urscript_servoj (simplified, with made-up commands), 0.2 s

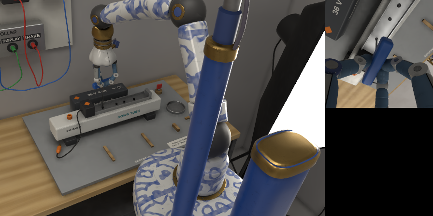R joints 7 30 28 92 -16 63 -161, 530 109 1046, -2 -2 -100, -99 -11 2, 9, tips 0 -18 145, 6 8 142, -3 8 141. Torso joints 582. Base. Camera -475 548 1797, 65 -46 -61, -50 -86 11
servoj([0.1144, 0.5235, 0.4833, 1.6017, -0.2792, 1.1076, -2.8029])
rq_move(239)
set_thumb([0.000, -0.018, 0.145])
set_index([0.006, 0.008, 0.142])
set_middle([-0.003, 0.008, 0.141])
set_torso([0.582])
set_base([0.000, 0.000, 0.0000])

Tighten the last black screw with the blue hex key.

servoj([0.0456, 0.5145, 0.3833, 1.5908, -0.2095, 1.1049, -2.3605])
rq_move(191)
set_thumb([0.000, 0.018, 0.119])
set_index([-0.026, -0.015, 0.105])
set_middle([0.026, -0.015, 0.107])
